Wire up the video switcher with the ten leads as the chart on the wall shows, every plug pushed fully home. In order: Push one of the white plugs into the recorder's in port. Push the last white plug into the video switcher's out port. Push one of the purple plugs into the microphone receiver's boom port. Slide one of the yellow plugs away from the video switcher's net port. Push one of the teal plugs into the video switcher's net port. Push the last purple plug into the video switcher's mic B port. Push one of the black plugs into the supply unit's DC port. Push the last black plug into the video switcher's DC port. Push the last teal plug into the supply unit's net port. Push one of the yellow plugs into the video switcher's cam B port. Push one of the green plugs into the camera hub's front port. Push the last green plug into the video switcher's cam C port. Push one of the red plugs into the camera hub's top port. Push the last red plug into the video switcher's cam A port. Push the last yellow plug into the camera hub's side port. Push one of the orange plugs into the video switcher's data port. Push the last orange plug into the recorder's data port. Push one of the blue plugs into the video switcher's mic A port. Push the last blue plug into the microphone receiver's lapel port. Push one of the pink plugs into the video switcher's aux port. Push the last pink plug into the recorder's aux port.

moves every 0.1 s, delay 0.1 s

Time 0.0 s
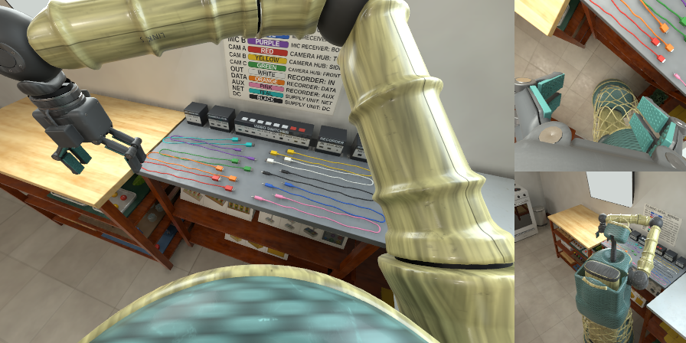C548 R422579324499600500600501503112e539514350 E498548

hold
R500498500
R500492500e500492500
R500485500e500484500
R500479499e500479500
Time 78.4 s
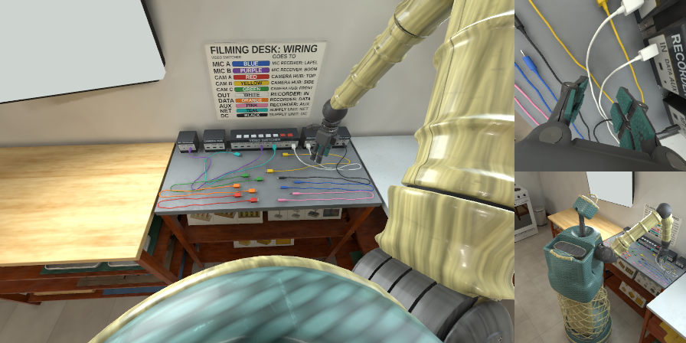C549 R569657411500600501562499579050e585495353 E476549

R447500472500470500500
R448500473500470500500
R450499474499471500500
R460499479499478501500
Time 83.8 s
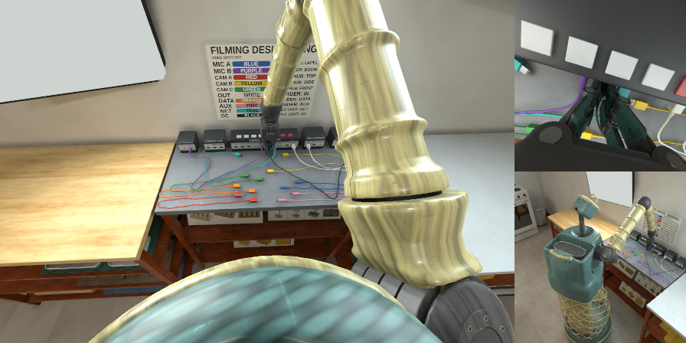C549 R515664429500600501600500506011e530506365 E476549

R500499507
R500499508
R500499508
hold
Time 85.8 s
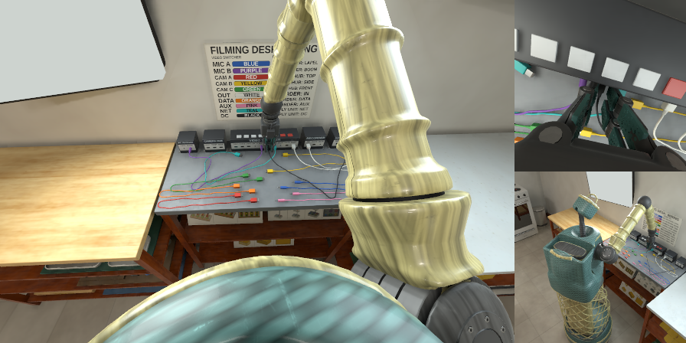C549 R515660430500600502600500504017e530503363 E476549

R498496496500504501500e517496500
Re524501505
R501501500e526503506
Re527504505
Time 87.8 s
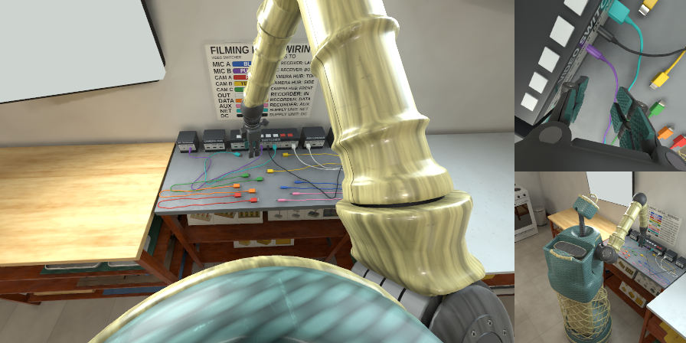C549 R494658421498600509529509405050e520498357 E476549

R478500504503538500500
R481500504502533500500
R485499503502524500500e467509488
R492500503501514500500
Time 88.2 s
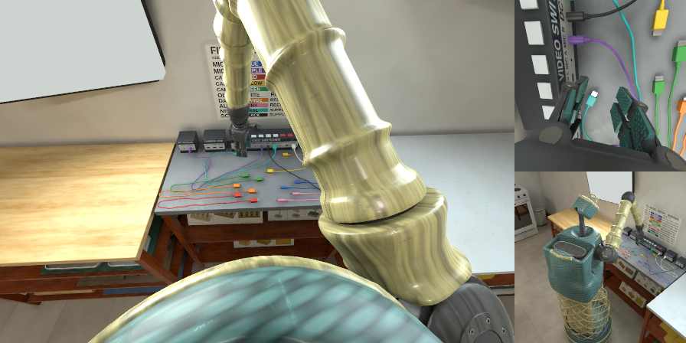C549 R484658422504599512472513405050e496501349 E476549

R498502501500506500500
R500503500
hold
hold
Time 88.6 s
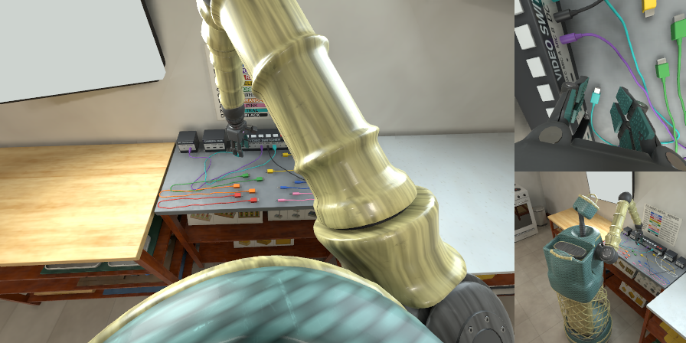C549 R482658423505599512459514410050e491503347 E476549

hold
hold
R500499500500500500479
hold
hold
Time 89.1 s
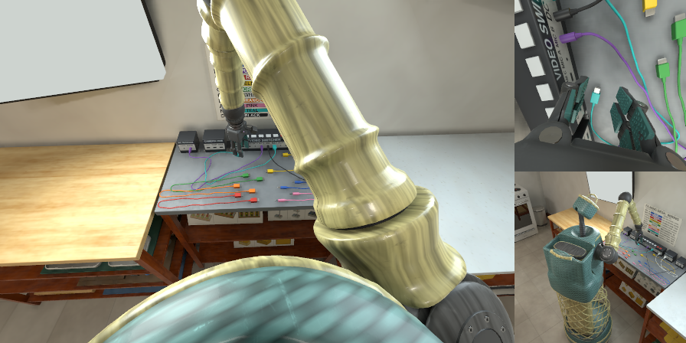C549 R482658423505599512459514410049e491503347 E476549

hold
R500506501500499500500
R501515503501498500500
R501523505501497500500
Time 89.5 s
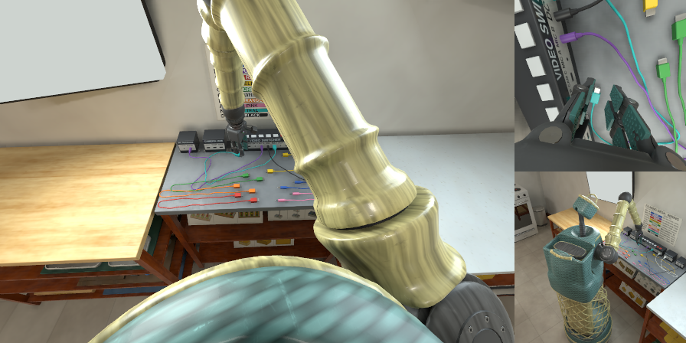C549 R482659423505599512460514409029e491504348 E476549

R501526506500497500500
R501522504
R500512502500499500500
R500504500
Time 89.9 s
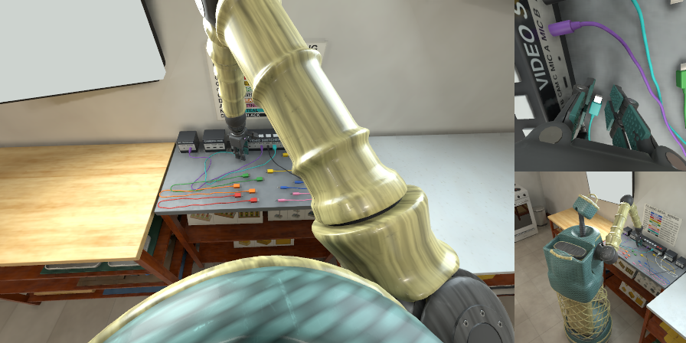C549 R483670425505599513463514408029e491512353 E476549

R500501499501500500471
hold
hold
R500501500
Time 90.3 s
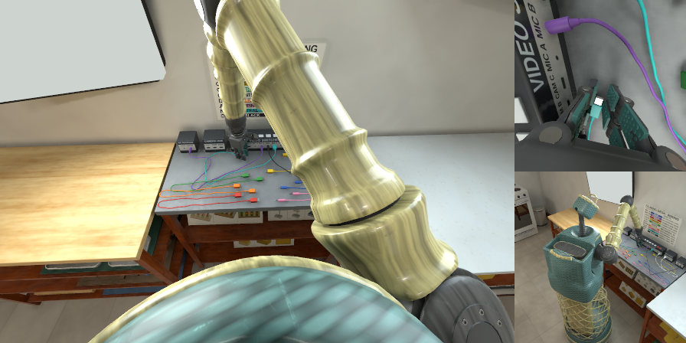C549 R483670426505599513464514408018e491512354 E476549

hold
hold
R500500497498500500500
R501499493496500501500
R501498488494500502500
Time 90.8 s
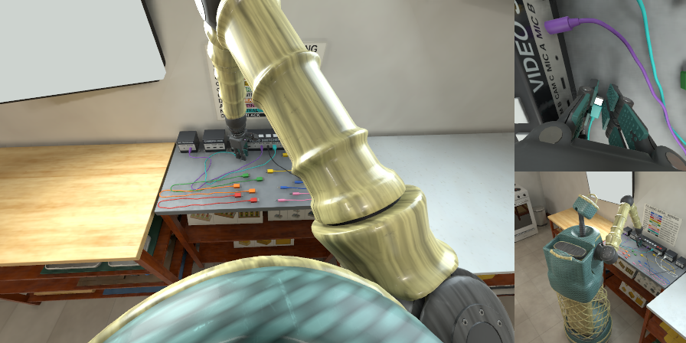C549 R483670425505599512464513408017e491512354 E476549

R501498486492500503500
R500500488493500503500
R501501491495500502510
R500501495497500501507
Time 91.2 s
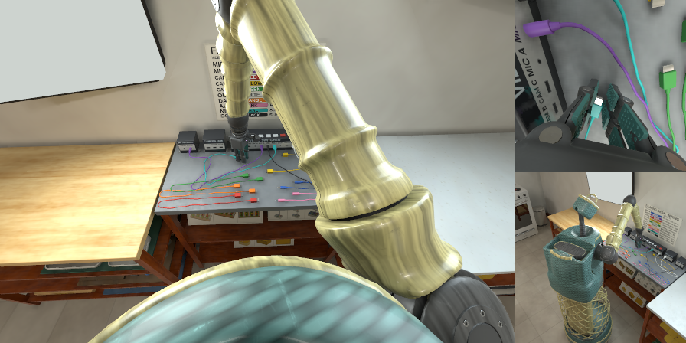C549 R483670420501600503463503407017e497510356 E476549

hold
hold
R500498500
R499491500
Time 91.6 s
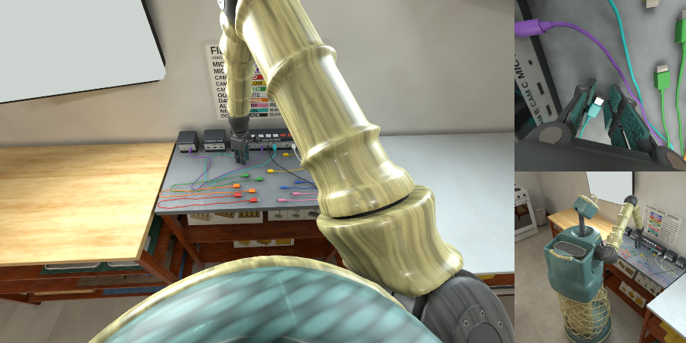C549 R483670418500600500463500407024e499510357 E476549

R497483501e505489495
R488477504e500488492
R480475507500500500526e492490489
R478481509e490495491
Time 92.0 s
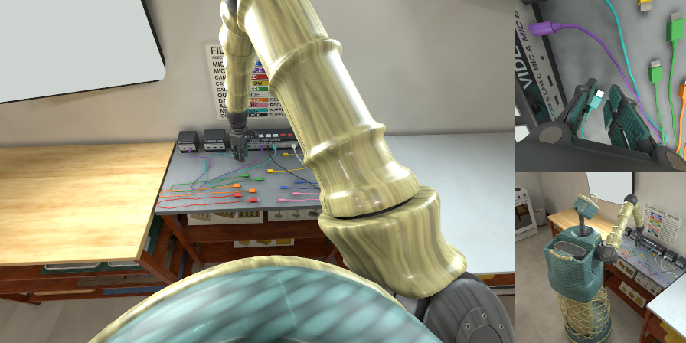C549 R481664419500600500463500407024e499506355 E476549

R482490507e491500495
R491496504e495501498
R497498502e499500500
R499499500
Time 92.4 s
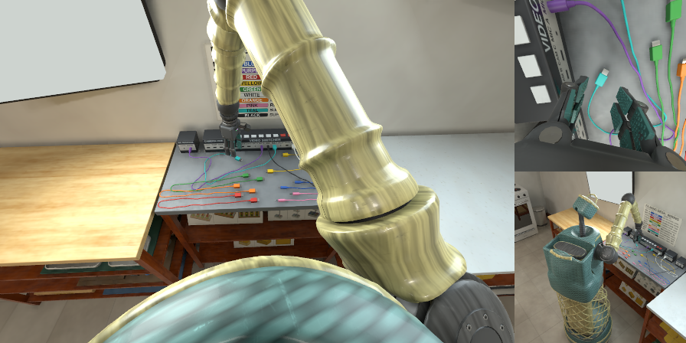C549 R474658422501600500463500407050e496505352 E476549

hold
hold
hold
R500500500500500500478
hold
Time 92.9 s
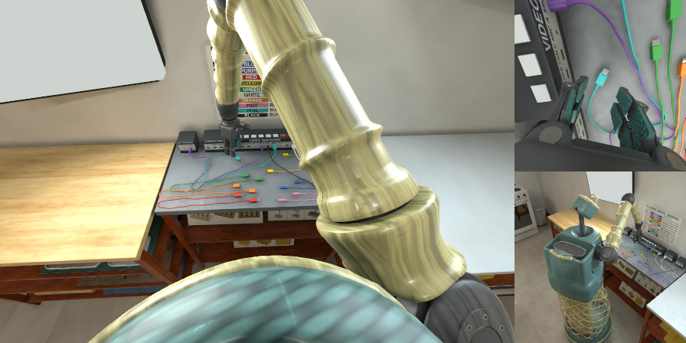C549 R473658422500600500463500407050e496505352 E476549

hold
hold
R500501500500501500500
R501509501500506500500
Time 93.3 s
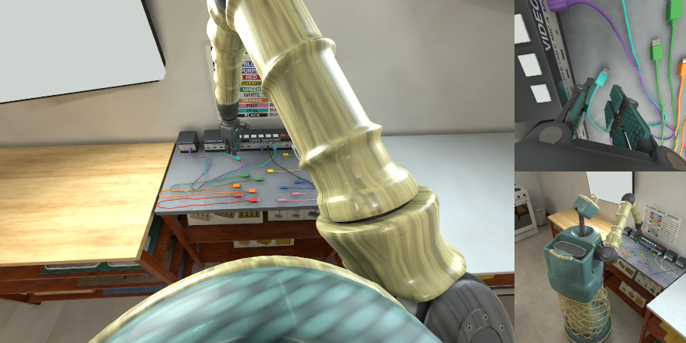C549 R473658423500600500463500407028e496506352 E476549

R502519502500512500500
R502526502500512500500
R501526502500510500500
R501517501
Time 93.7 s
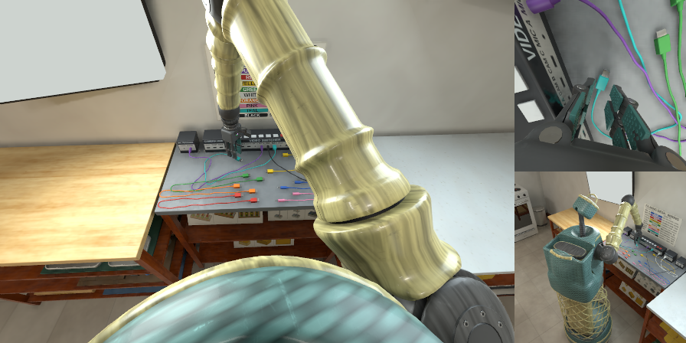C549 R474666423500600500451500413028e493511354 E476549

R500507500501502500472
R500501500
hold
R500500500
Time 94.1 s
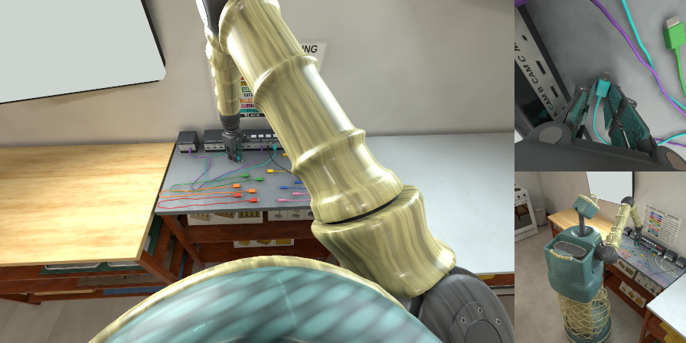C549 R474671424500600500446501416017e491515356 E476549

R500499500
R500492500
R502482500500499500500
R510467500500494500500
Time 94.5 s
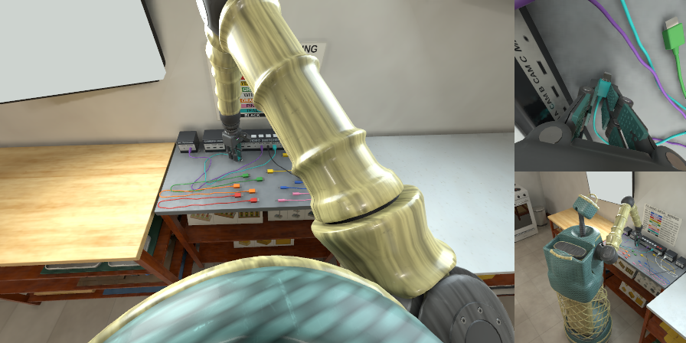C549 R474669423500600500446501416017e492514355 E476549

R522458499499489500500
R539462500499482500500
R552474501499475500500e554473505
R558488502499472500500e560482511
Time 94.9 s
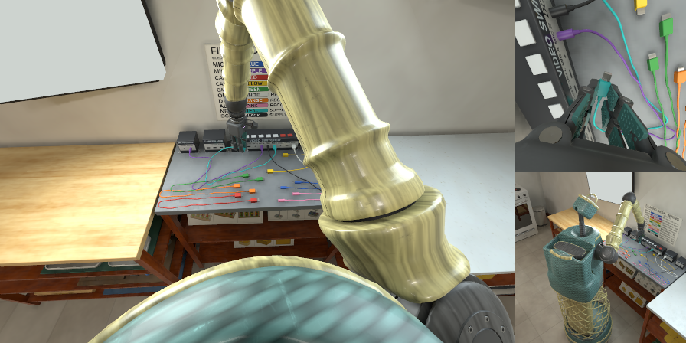C549 R484654424500600501461501408017e502501352 E476549

R560497502500472500500e559490512
R559500502500471499500e559494511
R559500501500471499500
R560499501500471499500
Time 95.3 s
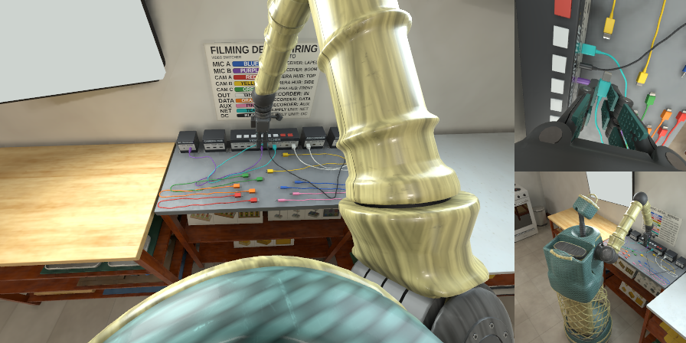C549 R510651425500600500505500400017e529495357 E476549

R560500501500471499500
R560500501500471499500
R560499501500471499500e564503499
R559500501499472500500e564506496
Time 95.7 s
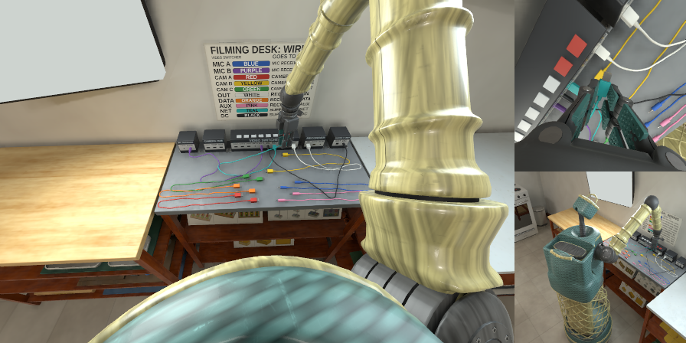C549 R537651426500600501548501412017e556494359 E476549

R558500502500471500500e561508493
R559500501500471499500e561509490
R559499501500471499500e560510487
R559499501500471499500e560514485
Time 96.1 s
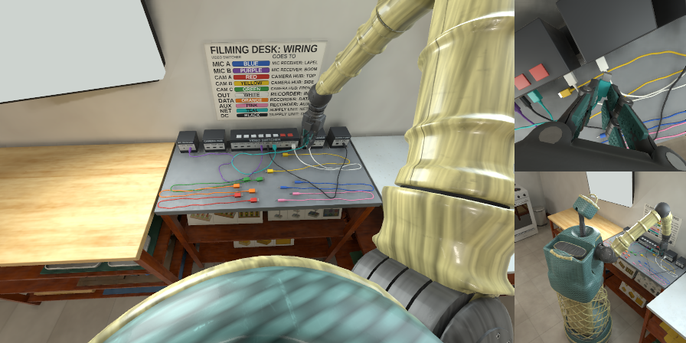C549 R563651427500600500581501442017e585498356 E476549

R559499501500472499500
R557500501500472499500
R553501502501473499500
R542504502500479499500e539519486
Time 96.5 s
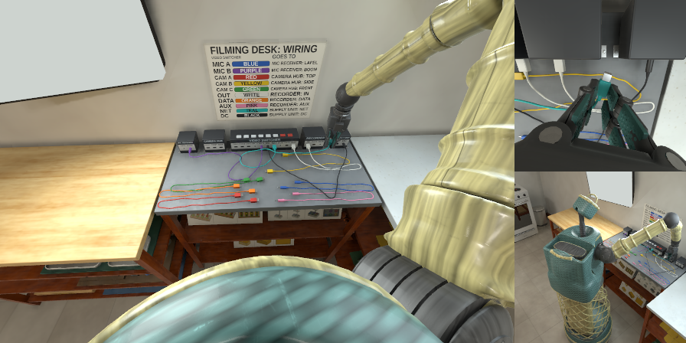C549 R589651427500600500598500482017e611505348 E476549

R528510503500486499500
R513520504500493499500
R504527504
R499523503
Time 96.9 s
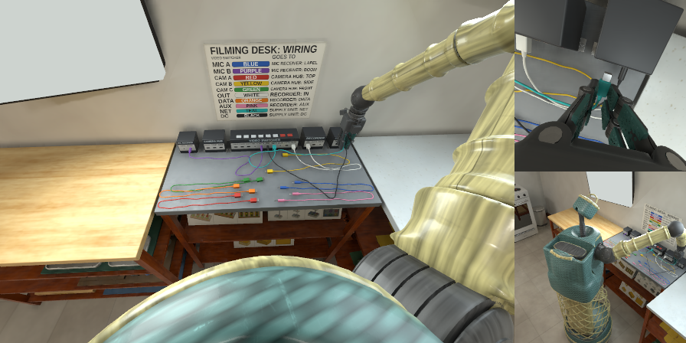C549 R603656429500600500600500505017e623514346 E476549

R499514502501500500500
R499505501
R498501500
hold
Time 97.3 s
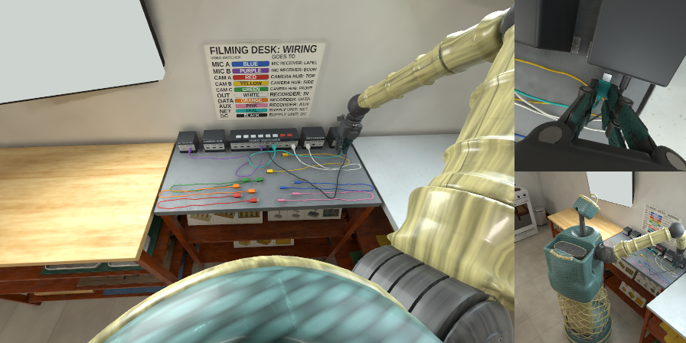C549 R603664430500600500600500506017e621518349 E476549

hold
R500500500
hold
hold
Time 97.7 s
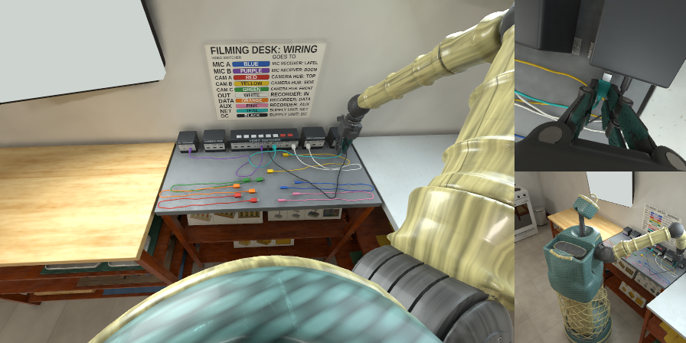C549 R603664430500600500600500505017e622518350 E476549

R498498501
R498498502501500500500
R499499504
R500500505
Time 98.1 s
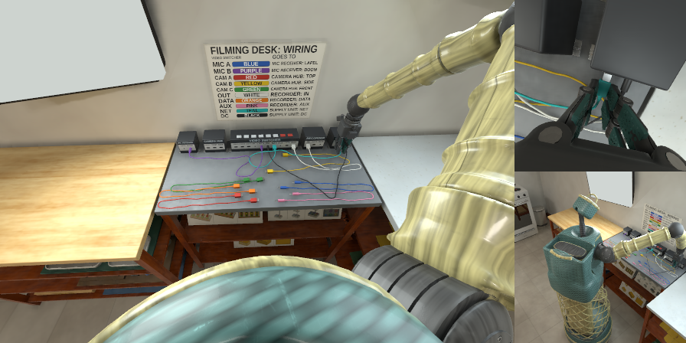C549 R603664431500600501600500505017e622518350 E476549

R500499506
R499499506
R499499507
R499499508
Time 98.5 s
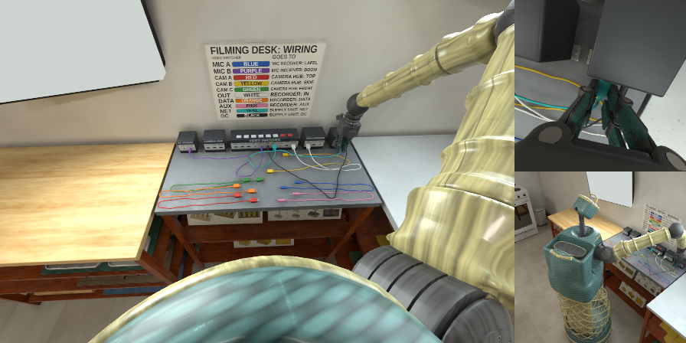C549 R603664434500600501600500505017e621520351 E476549

R499499508499500500500e501507503
R498499509498500500500
R499499509
hold
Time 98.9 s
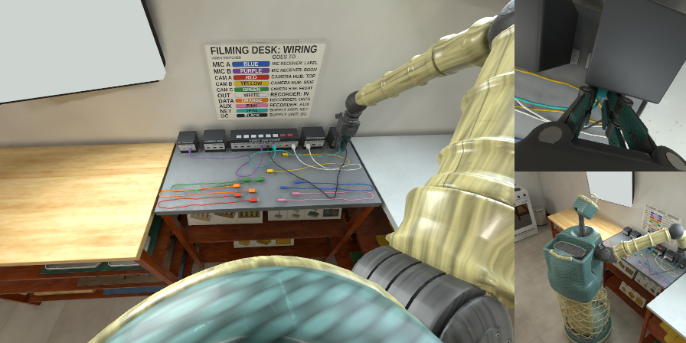C549 R603663436500600498600500505017e621522353 E476549

R499500503
R499500501502500500500
R499500500
R499499499
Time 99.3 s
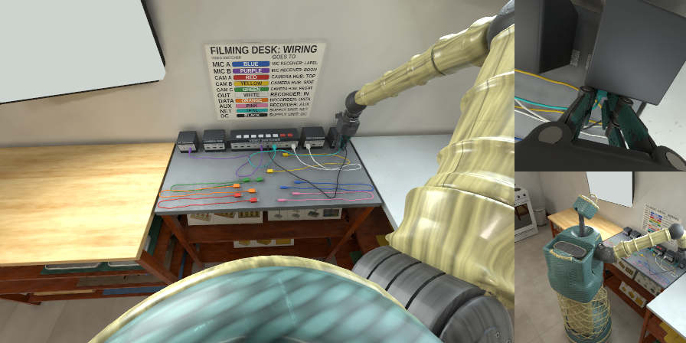C549 R603663436500600499600500506017e621522352 E476549

hold
hold
R499499499500500500510
R499499498500500500506
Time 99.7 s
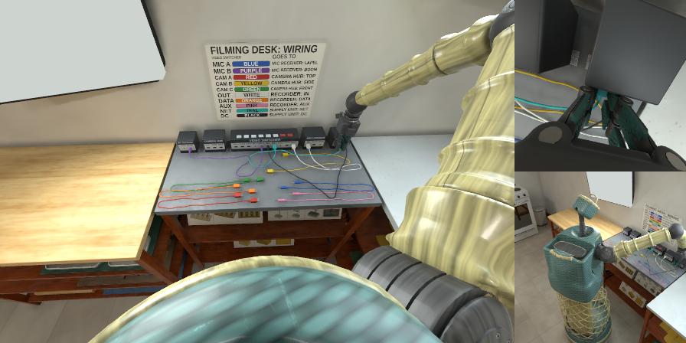C549 R603663435500600499600500505017e621521352 E476549

hold
hold
R500496500
R500490500
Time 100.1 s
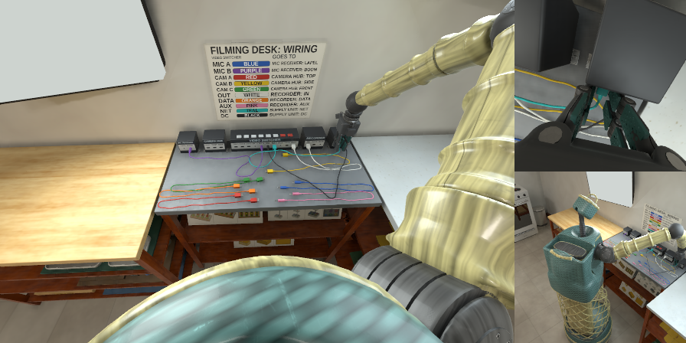C549 R603663435500600499600500506023e621521352 E476549

R495486495500497500500
R485486487500491500500
R471490479500481500527e500487491
R455495473500470500500e498489494
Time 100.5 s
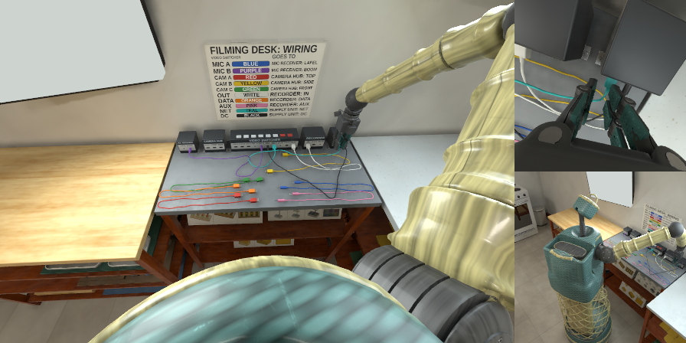C549 R598658431500600499599500516023e621517349 E476549

R444499474500462500500e493493501
R439499481500458500500e488497508
R438500489500458500500e486503512
R438500497500458501500
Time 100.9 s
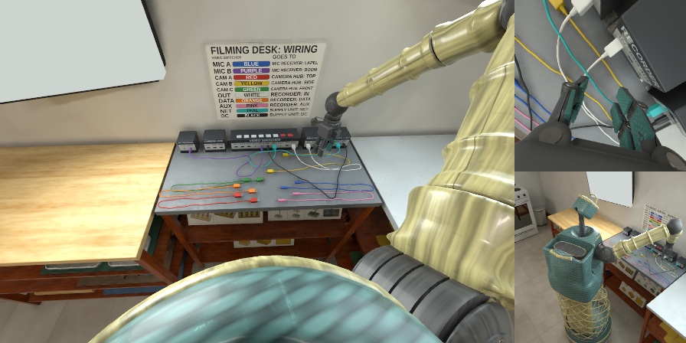C549 R574657422501600500573499568050e618513350 E476549

R438500504500458501500
R435500510500457500500
R442500513500462501500e476516523
R456500514500472501500e483515517
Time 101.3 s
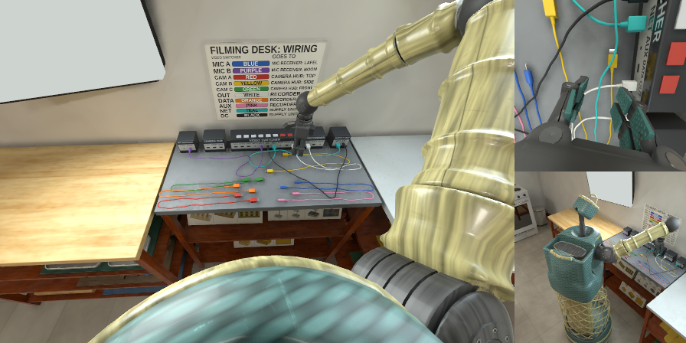C549 R546657424501600500517500599050e607516358 E476549

R474500511500482501500e489511511
R488501506500492501500
hold
hold
